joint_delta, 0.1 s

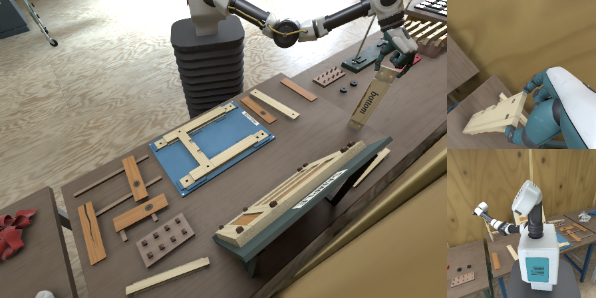R joints 60 33 57 -4 -88 20, 560 -605 1096, -11 -10 -99, 67 -74 0, 36, tips 16 12 124, 15 81 125, 6 45 63, -11 43 56, -22 41 51. Torso joints 377. Base. Camera -57 -1206 1560, 3 62 -79, 99 -12 -6

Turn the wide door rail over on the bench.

R472534546588497535485t500511499i501490499m500499500r500500500l500500500 B500500500
